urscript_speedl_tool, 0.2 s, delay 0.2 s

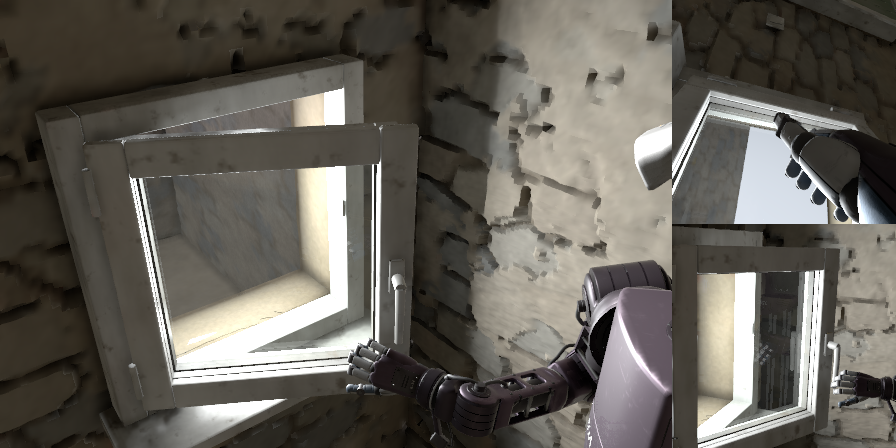R 45 709 812, -32 30 90, -89 -42 -18, 0, tips 54 80 67, 20 68 88, 4 71 93, -11 66 89, -26 57 77. Camera 1898, -1 47 88, 100 2 0

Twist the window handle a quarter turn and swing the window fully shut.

speedl(in_tool([-0.035, -0.068, 0.007, 0.18, -0.45, -0.48]), a=5)
rq_move(255)
set_thumb([0.000, 0.000, 0.000])
set_index([0.000, 0.000, 0.000])
set_middle([0.000, 0.000, 0.000])
set_ring([0.000, 0.000, 0.000])
set_little([0.000, 0.000, 0.000])
